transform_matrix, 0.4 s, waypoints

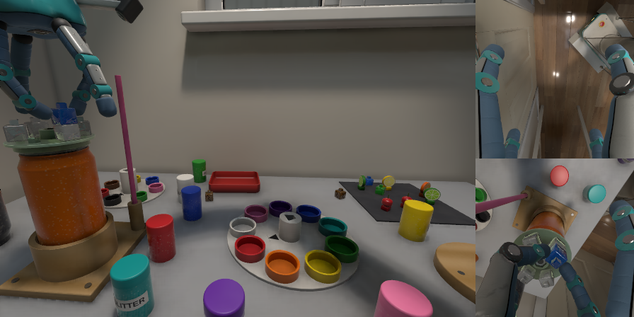R 467 -81 221, 0 -3 -100, -42 91 -3, 18, tips 0 -16 122, 76 0 121, 0 16 122, -76 0 121. L 389 266 340, 0 0 -100, 0 -100 0, 126, tips 0 73 123, 73 0 123, 0 -73 123, -73 0 123. Base. Head -42 16. Camera 147 -62 233, 71 -64 -28, -67 -74 0
right matrix: -0.906 -0.423 0.004 0.467 -0.423 0.906 -0.028 -0.081 0.008 -0.027 -1.000 0.221; gripper: 0.018; thumb: 0.000 -0.016 0.122; index: 0.076 0.000 0.121; middle: 0.000 0.016 0.122; ring: -0.076 0.000 0.121
left matrix: 1.000 0.000 -0.002 0.389 0.000 -1.000 0.000 0.266 -0.002 0.000 -1.000 0.340; gripper: 0.126; thumb: 0.000 0.073 0.123; index: 0.073 0.000 0.123; middle: 0.000 -0.073 0.123; ring: -0.073 0.000 0.123
base: 0.000 0.000 0.000
head: -0.732 0.279

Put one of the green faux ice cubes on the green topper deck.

right matrix: -0.906 -0.423 0.009 0.456 -0.423 0.906 -0.020 -0.099 0.001 -0.022 -1.000 0.268; gripper: 0.022; thumb: 0.000 -0.018 0.123; index: 0.091 0.000 0.113; middle: 0.000 0.018 0.123; ring: -0.090 0.000 0.113
base: 0.000 0.000 -0.001
